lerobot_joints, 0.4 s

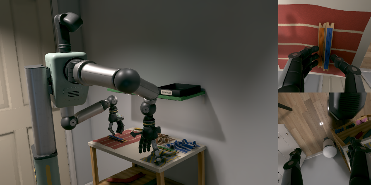R joints 85 78 -109 126 -71 -15 47, 348 -369 148, 0 0 -100, 0 100 0, 126, tips 0 -75 145, 23 74 147, 0 74 147, -23 74 147. L joints -6 -8 22 115 -20 -103 15, 406 316 62, 6 2 -100, -95 -32 -6, 32, tips 0 26 145, 23 -24 147, 0 -24 146, -23 -24 146. Torso joints 836. Base. Camera -218 -1583 701, 39 90 -18, 91 -41 -6
{"right_j1.pos": 85.0, "right_j2.pos": 77.6, "right_j3.pos": -108.7, "right_j4.pos": 126.3, "right_j5.pos": -71.3, "right_j6.pos": -14.5, "right_j7.pos": 46.5, "right_grip.pos": 100, "right_thumb_x.pos": 0.0, "right_thumb_y.pos": -75.3, "right_thumb_z.pos": 145.1, "right_index_x.pos": 23.0, "right_index_y.pos": 73.6, "right_index_z.pos": 146.7, "right_middle_x.pos": 0.0, "right_middle_y.pos": 73.6, "right_middle_z.pos": 146.7, "right_ring_x.pos": -23.0, "right_ring_y.pos": 73.6, "right_ring_z.pos": 146.7, "left_j1.pos": -6.4, "left_j2.pos": -8.3, "left_j3.pos": 22.0, "left_j4.pos": 115.2, "left_j5.pos": -20.2, "left_j6.pos": -103.3, "left_j7.pos": 15.3, "left_grip.pos": 25, "left_thumb_x.pos": 0.0, "left_thumb_y.pos": 26.0, "left_thumb_z.pos": 145.1, "left_index_x.pos": 23.0, "left_index_y.pos": -23.9, "left_index_z.pos": 146.8, "left_middle_x.pos": 0.0, "left_middle_y.pos": -23.8, "left_middle_z.pos": 146.4, "left_ring_x.pos": -23.0, "left_ring_y.pos": -23.9, "left_ring_z.pos": 146.5, "t1.pos": 836.1, "forward.pos": 0.0, "left.pos": 0.0, "turn_left.pos": 0.0}

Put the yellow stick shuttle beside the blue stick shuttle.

{"right_j1.pos": 85.0, "right_j2.pos": 77.6, "right_j3.pos": -108.7, "right_j4.pos": 126.3, "right_j5.pos": -71.3, "right_j6.pos": -14.5, "right_j7.pos": 46.5, "right_grip.pos": 100, "right_thumb_x.pos": 0.0, "right_thumb_y.pos": -75.3, "right_thumb_z.pos": 145.1, "right_index_x.pos": 23.0, "right_index_y.pos": 73.6, "right_index_z.pos": 146.8, "right_middle_x.pos": 0.0, "right_middle_y.pos": 73.6, "right_middle_z.pos": 146.8, "right_ring_x.pos": -23.0, "right_ring_y.pos": 73.6, "right_ring_z.pos": 146.8, "left_j1.pos": -6.6, "left_j2.pos": -4.1, "left_j3.pos": 19.8, "left_j4.pos": 114.9, "left_j5.pos": -20.5, "left_j6.pos": -93.3, "left_j7.pos": 17.7, "left_grip.pos": 26, "left_thumb_x.pos": 0.0, "left_thumb_y.pos": 26.9, "left_thumb_z.pos": 145.0, "left_index_x.pos": 23.0, "left_index_y.pos": -24.4, "left_index_z.pos": 146.8, "left_middle_x.pos": 0.0, "left_middle_y.pos": -23.9, "left_middle_z.pos": 146.3, "left_ring_x.pos": -23.0, "left_ring_y.pos": -24.5, "left_ring_z.pos": 146.4, "t1.pos": 836.1, "forward.pos": 0.0, "left.pos": 0.0, "turn_left.pos": 0.0}
